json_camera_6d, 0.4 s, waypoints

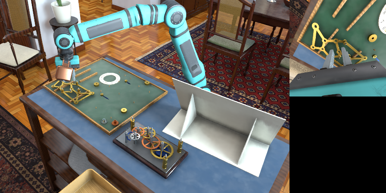R -383 -91 1319, -3 79 61, 97 -12 21, 24. Base. Camera 820, 3 -79 -61
{"arm": {"position": [-0.383, -0.091, 1.319], "rotation": [-0.237, -0.597, 0.767, 0.971, -0.118, 0.208], "gripper": 0.024}, "base": [0.000, 0.000, 0.000]}

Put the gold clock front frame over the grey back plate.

{"arm": {"position": [-0.386, -0.056, 1.345], "rotation": [-0.244, -0.596, 0.765, 0.969, -0.124, 0.213], "gripper": 0.024}, "base": [0.000, 0.000, 0.000]}
